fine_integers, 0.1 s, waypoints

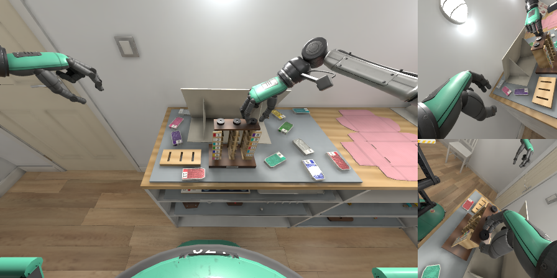R 477 -160 232, 1 1 -100, -3 100 1, 31, tips 15 24 124, 24 70 126, 6 70 125, -10 40 66, -21 39 60. L 466 341 336, 26 -22 -94, -71 61 -34, 42, tips 15 -18 125, 24 -76 126, 6 -76 125, -10 -40 66, -21 -39 60. Base. Head 0 45. Camera 100 0 540, 68 0 -74, 0 -100 0
47693,-15985,23227,-516,31325,219,3119,1470,2367,12423,2394,6992,12555,598,6981,12489,-1029,4019,6616,-2145,3937,5960,46612,34124,33645,-12372,26820,-4668,4223,1513,-1833,12451,2394,-7558,12573,607,-7555,12543,-979,-3996,6592,-2091,-3950,5963,0,0,0,6,7853

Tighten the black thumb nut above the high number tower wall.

47635,-15903,23257,-10989,29275,146,1999,1474,3023,12424,2394,6392,12555,654,6369,12492,-943,4053,6527,-2118,3938,5968,46635,34129,33633,-12354,26819,-4658,4240,1476,-1781,12451,2391,-7562,12571,613,-7503,12547,-985,-4041,6562,-2103,-3960,5943,26,58,-8,-37,7850
